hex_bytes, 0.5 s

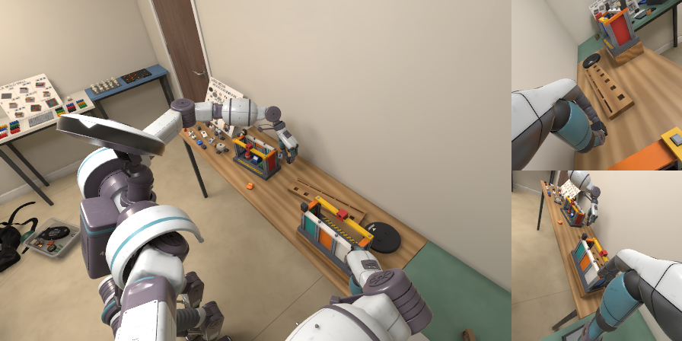R 183 722 295, 0 100 0, 13 0 99, 119, tips 21 -14 152, 30 130 154, 6 130 154. L 80 946 1081, 3 100 -2, -70 3 71, 5, tips 21 -40 153, 24 -76 155, 9 -55 79. Camera 1065, -7 68 73, 99 11 0

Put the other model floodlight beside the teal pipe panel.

8008008008008008000008008008008008008008008008008338E26AD7F77F3384FFF800800800800800800800800800
